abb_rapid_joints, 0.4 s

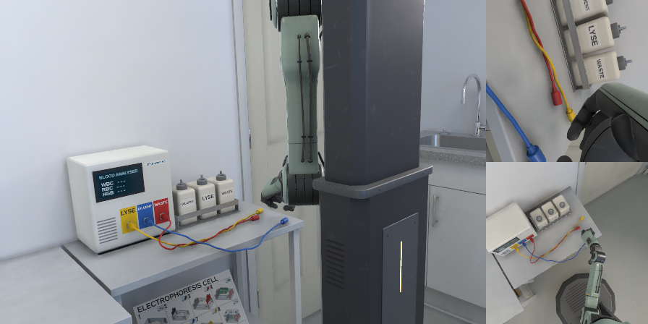R joints 44 -9 100 24 -46 -80, 464 -300 58, 17 -55 -82, 97 26 3, 12, tips 23 34 129, 23 79 130, 7 52 89, -14 49 80. Torso joints 776. Base. Camera -609 738 550, 76 -62 -21, -64 -77 -5
MoveAbsJ [43.7,-8.5,100.0,23.8,-45.6,-79.8], vmax, fine, tool0;
g_MoveTo 12.4;
Set_thumb [22.6,34.1,129.0];
Set_index [23.2,79.0,130.2];
Set_middle [7.5,52.1,89.5];
Set_ring [-13.5,48.6,79.8];
Set_torso [775.8];
Set_base [0.0,0.0,0.0];

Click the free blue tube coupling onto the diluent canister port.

MoveAbsJ [45.1,-7.8,98.6,25.2,-46.4,-84.3], vmax, fine, tool0;
g_MoveTo 12.5;
Set_thumb [22.6,34.0,128.2];
Set_index [23.1,78.9,130.1];
Set_middle [7.4,52.1,89.4];
Set_ring [-13.5,48.5,80.2];
Set_base [0.2,0.0,0.0];
